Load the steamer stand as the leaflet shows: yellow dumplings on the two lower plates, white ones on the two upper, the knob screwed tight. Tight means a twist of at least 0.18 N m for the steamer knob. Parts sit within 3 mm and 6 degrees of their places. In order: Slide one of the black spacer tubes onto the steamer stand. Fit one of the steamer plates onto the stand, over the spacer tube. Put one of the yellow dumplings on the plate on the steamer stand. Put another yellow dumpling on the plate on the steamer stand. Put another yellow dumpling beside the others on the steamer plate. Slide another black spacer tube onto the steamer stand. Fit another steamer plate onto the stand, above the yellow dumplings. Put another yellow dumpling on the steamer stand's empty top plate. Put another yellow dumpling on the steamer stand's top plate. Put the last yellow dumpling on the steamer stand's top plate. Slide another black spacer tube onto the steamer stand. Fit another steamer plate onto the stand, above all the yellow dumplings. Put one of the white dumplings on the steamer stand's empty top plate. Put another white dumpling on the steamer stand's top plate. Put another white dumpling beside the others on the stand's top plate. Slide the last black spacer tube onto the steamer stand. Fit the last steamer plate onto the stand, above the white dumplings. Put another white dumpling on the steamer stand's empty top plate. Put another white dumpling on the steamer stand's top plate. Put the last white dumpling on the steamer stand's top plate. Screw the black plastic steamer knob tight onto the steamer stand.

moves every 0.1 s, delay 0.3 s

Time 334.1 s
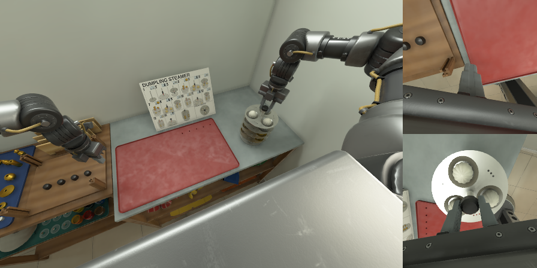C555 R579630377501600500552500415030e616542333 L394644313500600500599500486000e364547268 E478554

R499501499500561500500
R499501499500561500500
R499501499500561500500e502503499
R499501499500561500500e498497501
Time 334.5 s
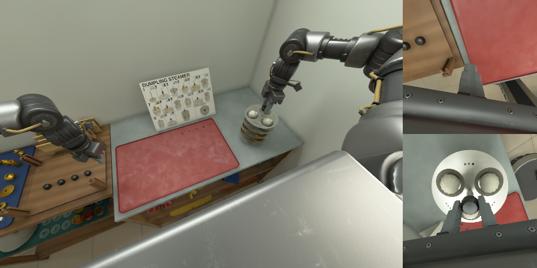C555 R579630377500600500486500401030e616542333 L394644313500600500599500486000e364546268 E478554

R499501499500561500500
R499501499500561500500e500500500
R499501499500561500500
R499501500500561500500
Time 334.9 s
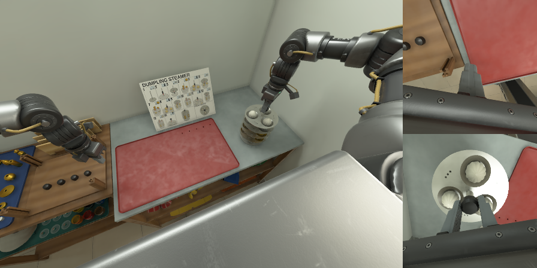C555 R579630376500600500414500449030e616542333 L394644313500600500599500486000e364546268 E478554

R499501500500557500500
R499501500500539500500e500501500
hold
hold
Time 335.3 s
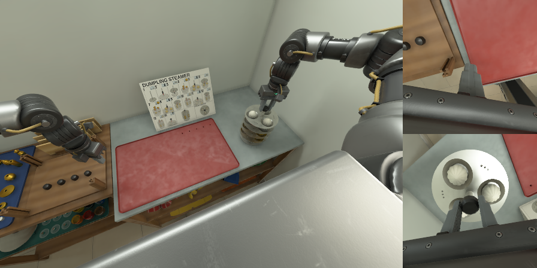C555 R579630376500600500401500516030e616543333 L394644313500600500599500486000e364546268 E478554

hold
R500501499500500500514
R500501499500500500512
hold
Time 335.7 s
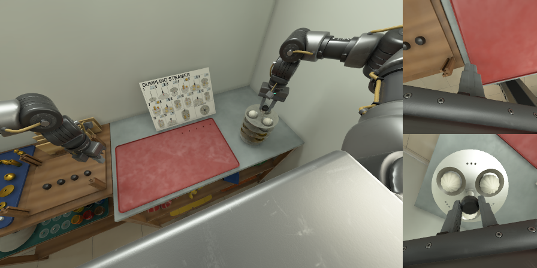C555 R579629377500600500408500539030e616543333 L394644313500600500599500486000e364546268 E478554

hold
R500500500500497500500
R500500500500477500500
R500500500500456500500
R500499500500441500500
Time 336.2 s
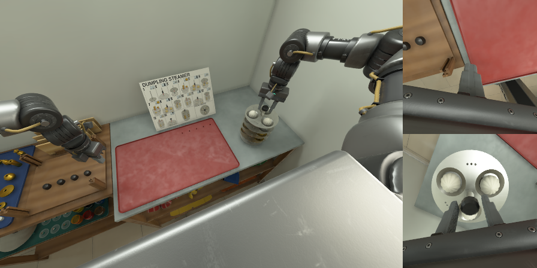C555 R579630376500600500408500539042e616543333 L394644313500600500599500486000e364546268 E478554

R500499500500437500500e499493500
R500500500500437500500
R499500500500437500500
R499500500500437500500
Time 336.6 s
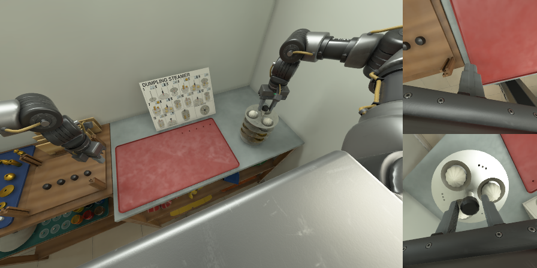C555 R579630376500600500404500473042e616542333 L394644313500600500599500486000e364546268 E478554

R500499500500437500500e499494500
R500500500500436500500
R500500500500436500500
R500500500500437500500e497493501
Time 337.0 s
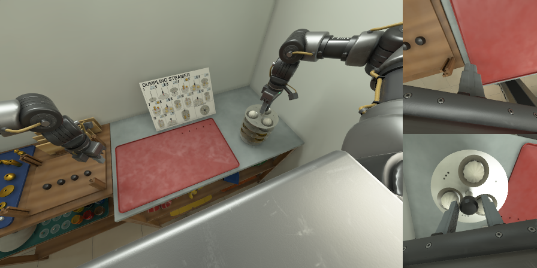C555 R578630376500600500445500416042e615540333 L394644313500600500599500486000e364546268 E478554

R500499500500438500500
R500499500500438501500
R500500499500436501500
R500500500500436500500
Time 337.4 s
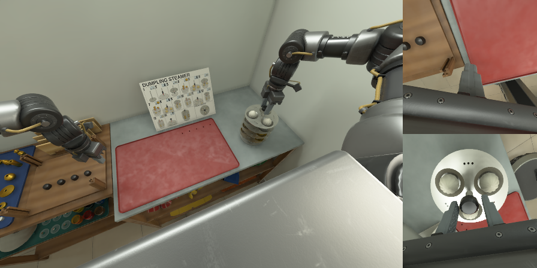C555 R578630376500600500525500403042e614538333 L394644313500600500599500486000e364546268 E478554

R500500500501436500500
R500500500501437500500
R500500499500437500500e501504500
R500499500500437500500
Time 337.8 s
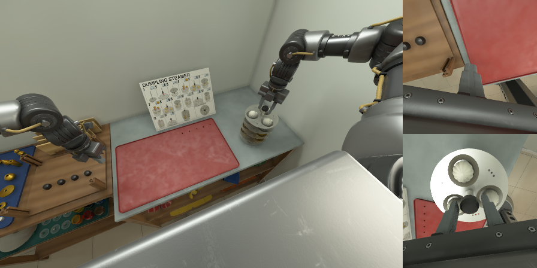C555 R578630376500600500588500453042e614537334 L394644313500600500599500486000e364546268 E478554

R500500500500437500500
R500500500500437501500
R500500500500437500500e500500500
R500499500500437500500
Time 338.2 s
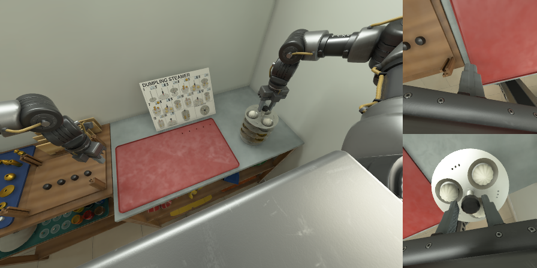C555 R579630376500600500594500533042e614537333 L394644313500600500599500486000e364546268 E478554

R500500500500437500500
R500500500500437500500
R500500499500436500500e502503499
R500500500500436501500
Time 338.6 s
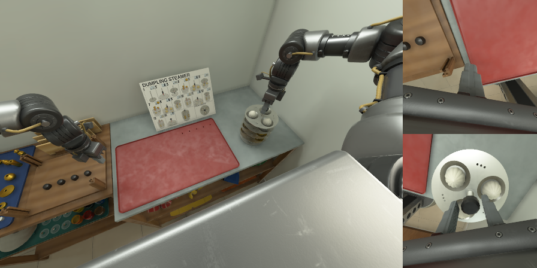C555 R578630376500600500531500595042e614537333 L394644313500600500599500486000e364546268 E478554

R500500499500440501500
R500500500500460500500
R500499500500482500500
hold
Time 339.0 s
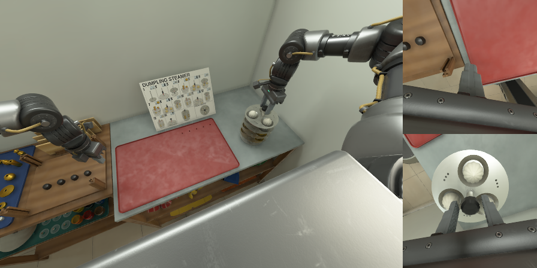C555 R579630376500600500451500587042e615537333 L394644313500600500599500486000e364546268 E478554

R500500500500500500500
hold
R500500499500500500481
hold
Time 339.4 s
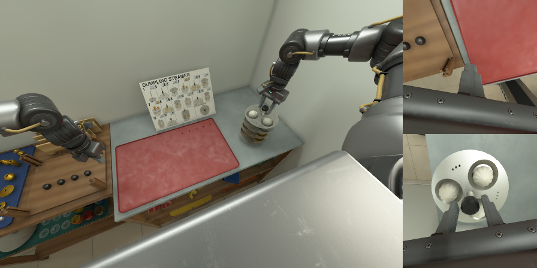C555 R579630376500600500438500578042e614537333 L394644313500600500599500486000e364546268 E478554

hold
R500500500
hold
hold
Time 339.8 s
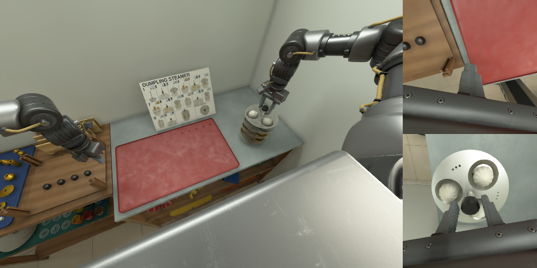C555 R578630376500600500438500578031e614537333 L394644313500600500599500486000e364546268 E478554

R500500500500513500500
R500500500500535500490
R500500500500553500500e501503500
R500500500500562500500
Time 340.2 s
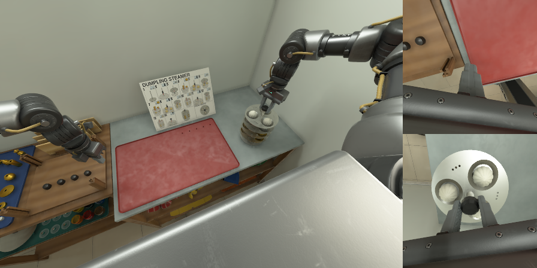C555 R578630376500600500441500581031e614537333 L394644313500600500599500486000e364546268 E478554

R501500499500563499500
R501500499500564500500
R501500499500563500500
R500500499499563500500e501504500
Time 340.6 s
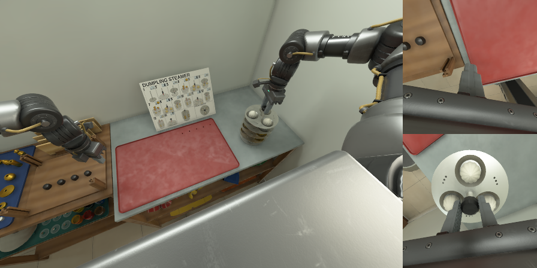C555 R578630377500600500511500599030e615539333 L394644313500600500599500486000e364546268 E478554

R500500498499563500500
R500500498499564500500
R500500498499563500500
R500500498499563500500e499503501
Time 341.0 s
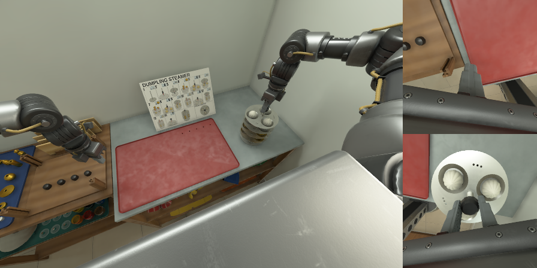C555 R579630377500600501581500559030e616541333 L394644313500600500599500486000e364546268 E478554

R499500498499563500500e498498501
R499500498499564500500e498496501
R499500498499563500500
R499500498499563501500
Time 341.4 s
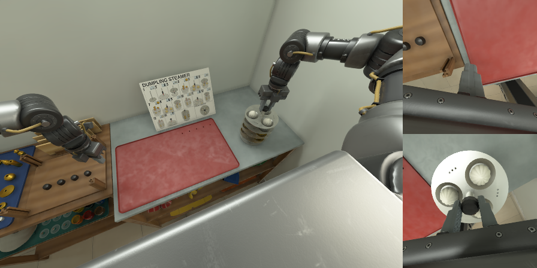C555 R579630377500600501598500481030e616542333 L394644313500600500599500486000e364546268 E478554

R499500498499563501500e502502499
R498500498499563501500e498496501
R498500498499562501500
R498500498500564501500
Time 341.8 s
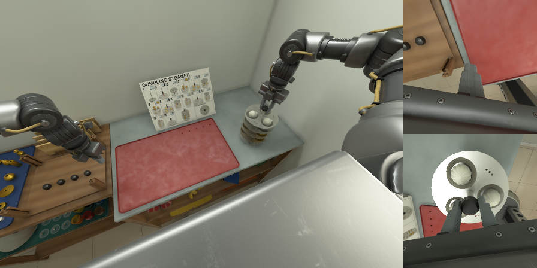C555 R579630377500600500543500410030e616543333 L394644313500600500599500486000e364546268 E478554

R498500499500563501500e500503500
R498500499500563501500e499497500
R498500499500563501500
R498500500500563501500
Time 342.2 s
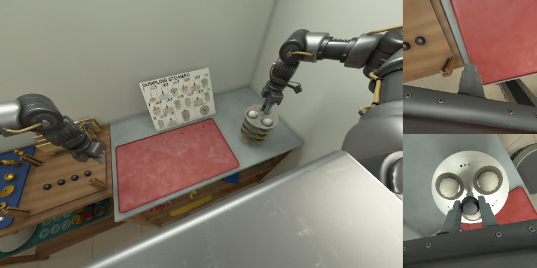C555 R579630376501600500463500407030e616543333 L394644313500600500599500486000e364546268 E478554

R498500500500563501500e502503499
R499500500500563500500e500498500
R499500500500564500500e498496501
R499500500500563500500
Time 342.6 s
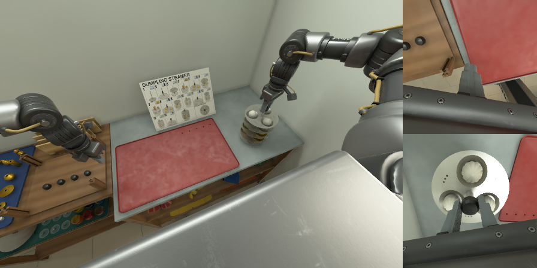C555 R579630376500600500411500455030e616542333 L394644313500600500599500486000e364546268 E478554

R499500500500551500500
R500500500500529500500
hold
R500500500
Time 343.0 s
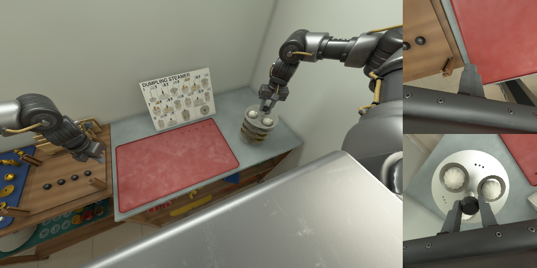C555 R578630376500600500407500536030e616542333 L394644313500600500599500486000e364546268 E478554

hold
R500500500500500500515
R500500500500500500512
hold
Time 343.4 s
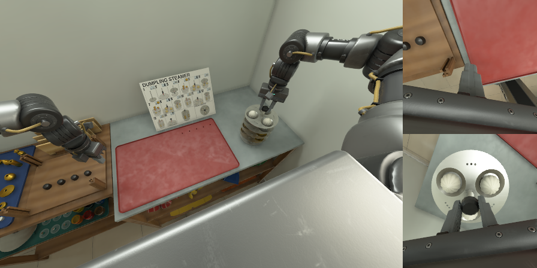C555 R579630376500600500408500540030e616543333 L394644313500600500599500486000e364546268 E478554

hold
R500500500500496500500
R500500500500477500500e499494500
R500500500500455500500
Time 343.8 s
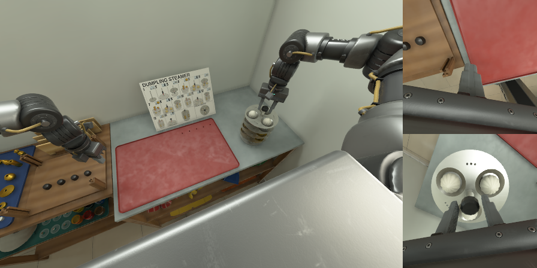C555 R579630376500600500408500540042e616543333 L394644313500600500599500486000e364546268 E478554

R499499500500441500500
R499499499500438500500
R500500500500437500500e499494500
R501500500500437501500
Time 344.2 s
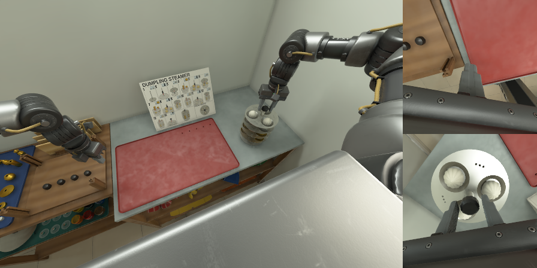C555 R578630376500600500401500484042e616541333 L394644313500600500599500486000e364546268 E478554

R500500500500437501500
R500499500500437500500
R500500500501437500500e497493501
R500500500501437500500
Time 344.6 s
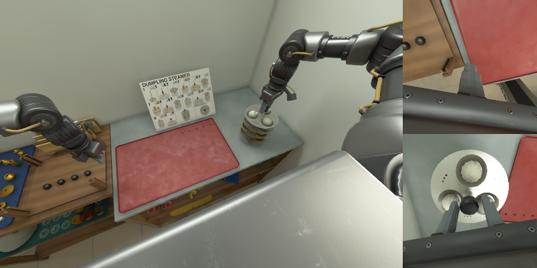C555 R578630376500600500445500416042e615539333 L394644313500600500599500486000e364546268 E478554

R500500499500437500500
R500500499500437500500
R500499500500436500500
R500500500500437500500
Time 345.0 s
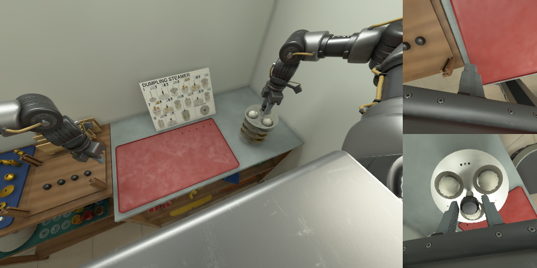C555 R578630376500600500525500403042e615537333 L394644313500600500599500486000e364546268 E478554

R500499500501437500500e502503499
R500500500501437500500
R500500500500437500500
R500500500500437500500
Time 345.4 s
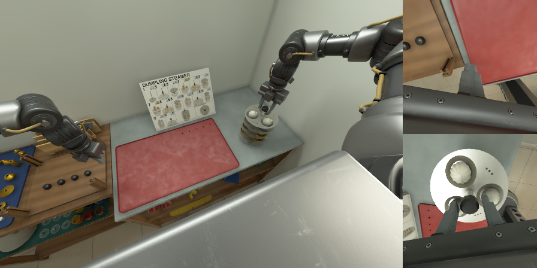C555 R578630376500600500583500444042e614537333 L394644313500600500599500486000e364546268 E478554

R500500500500437500500e501503500
R500500499500437500500
R500500499500437500500
R500500500500436500500
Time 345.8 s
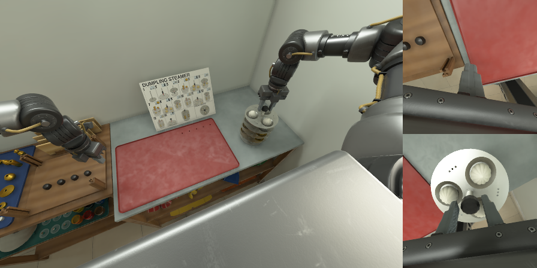C555 R579630376500600500595500532042e614537333 L394644313500600500599500486000e364546268 E478554

R500499500500437501500
R500499500500436500500
R500500500500437500500
R500500500500437500500e500500500
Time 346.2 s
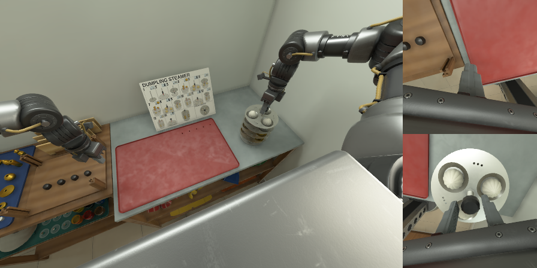C555 R578630376500600500540500592042e614537333 L394644313500600500599500486000e364546268 E478554

R500500500500437500500e503506499
R500500500500440500500
R500500500500460500500
R500500500500481500500
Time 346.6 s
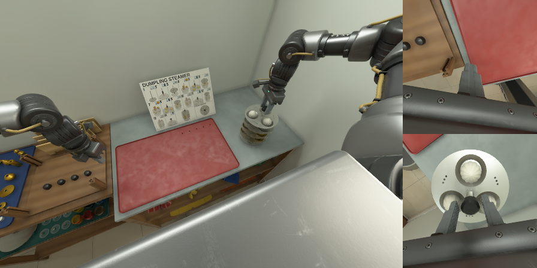C555 R579630376500600500469500595042e614537333 L394644313500600500599500486000e364546268 E478554

hold
hold
hold
R500500499500501500481
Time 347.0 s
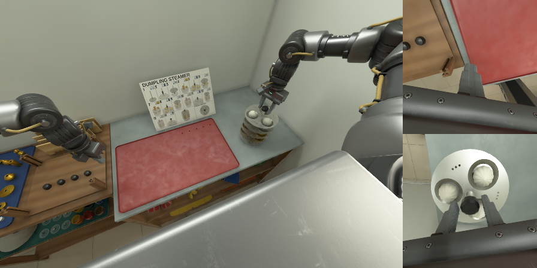C555 R579630376500600500437500578042e614537333 L394644313500600500599500486000e364546268 E478554

hold
hold
R500499500
hold
hold
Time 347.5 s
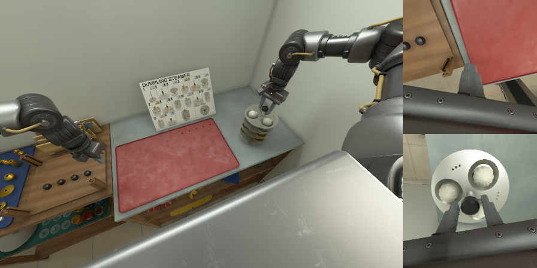C555 R578630376500600500438500578031e614537333 L394644313500600500599500486000e364546268 E478554

R500499500500512500500
R500499500500534500490
R500499500500553500500
R500499499500561500500e501504500
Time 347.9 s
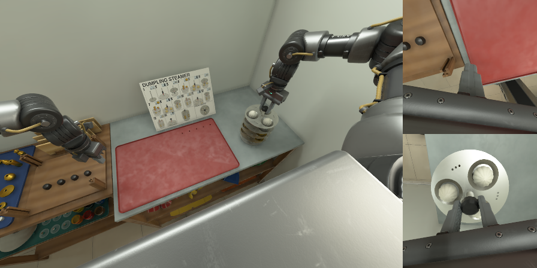C555 R578630376500600500445500584031e615537333 L394644313500600500599500486000e364546268 E478554

R500499499500564500500
R500499499500564500500
R500499499500563500500
R500499499500563500500e502503499
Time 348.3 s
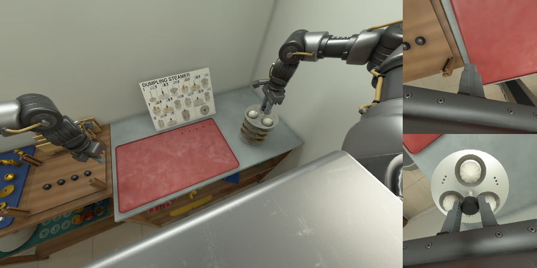C555 R578631376500600500521500598031e615539333 L394644313500600500599500486000e364546268 E478554

R500499498500563500500
R500499498500563500500
R500499498500564500500
R500500498500564500500e502503499
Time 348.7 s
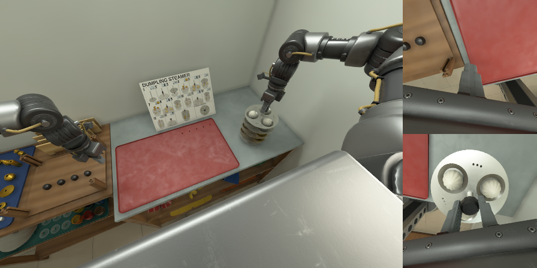C555 R579630376500600500586500551031e616541333 L394644313500600500599500486000e364546268 E478554

R499500498500563500500e498496501
R499499498500562500500
R499500498500563500500
R499500499500563501500
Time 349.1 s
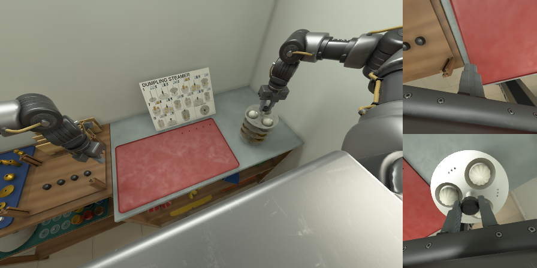C555 R579630377500600500596500471031e616542333 L394644313500600500599500486000e364546268 E478554

R499500499500563501500e501498499
R499499498500562500500
R498499498500563500500e499496500
R498499499500563500500
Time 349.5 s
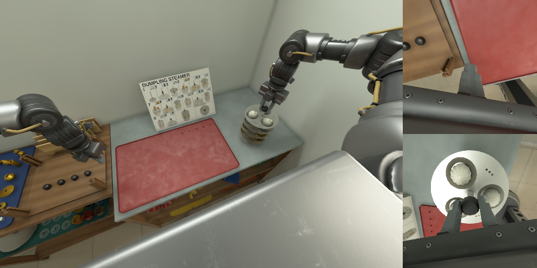C555 R579631377500600500543500410031e616543333 L394644313500600500599500486000e364546268 E478554

R499500499500563500500e500498500
R499500499500564500500
R498499499500564500500e500498500
R498499500500564500500
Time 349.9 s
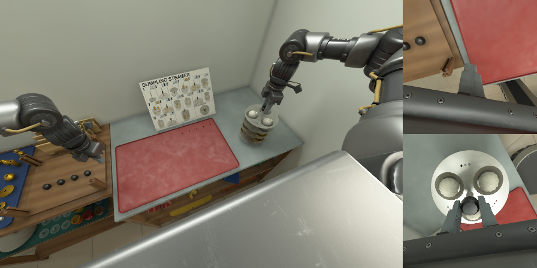C555 R579631376500600500463500407031e616543333 L394644313500600500599500486000e364546268 E478554

R499499500500563500500e500500500
R499499500500563500500e498497501
R499499500500563500500
R499499500500563500500
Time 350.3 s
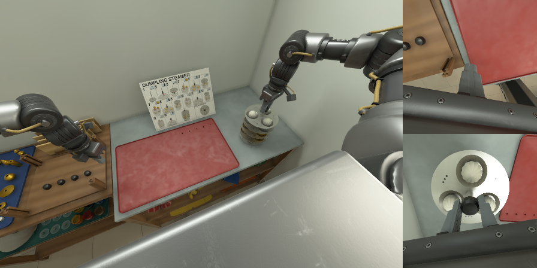C555 R579631376500600500411500455031e616543333 L394644313500600500599500486000e364546268 E478554

R499499500500551500500
R500499500500529500500
hold
hold
